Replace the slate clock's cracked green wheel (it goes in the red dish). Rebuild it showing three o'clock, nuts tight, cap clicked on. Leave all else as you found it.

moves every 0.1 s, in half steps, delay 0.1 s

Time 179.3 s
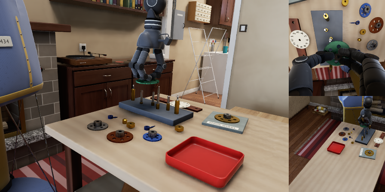C514 R503532448495600496426494432010t500482658i515512659m485517661e438410372

R537512407498522499500
R537514407498522499500
R537516407498522499500
R537518407498522499500
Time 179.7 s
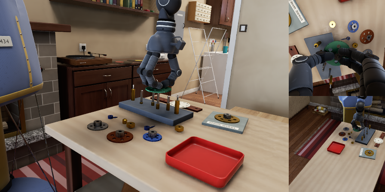C514 R512534426494600497416493446010t500482658i515512659m485517661e435414362

R537522407498522499500t500507496m500490495
R537522409498520499500e498522476
R537522409499520497500e498520480
R535524408499522497500e502526482
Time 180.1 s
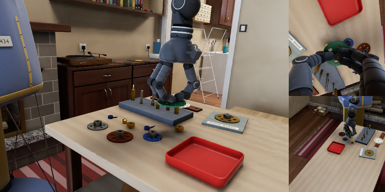C514 R522539402493600498407493463010t500482658i515512659m485517661e434420355

R535528408498522499500e508532484
R537528409498520499500e512532489
R535530413498520499500i500496499e513534492
R532530422498518499500e515536495
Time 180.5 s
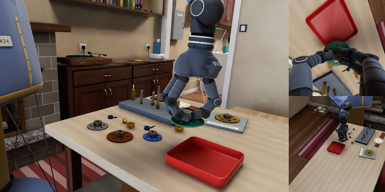C514 R530545381493600499403493479010t500482658i515512659m485517661e435427351

R525526437498514499500e515530499
R517522459498510499500e510522501
R509514480499506497500
hold
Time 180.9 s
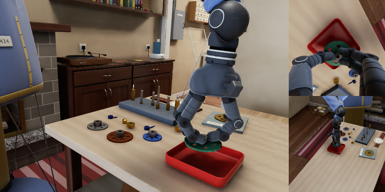C514 R536551366492600500401492490010t500482658i515512660m485517661e437433349

hold
R497498503498500499500
hold
R499500502
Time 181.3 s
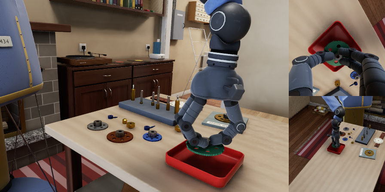C514 R536552365493600500401493491010t500482658i515512660m485517661e437434349

R502504501
R504510501m500489494
R502514501
R500520500
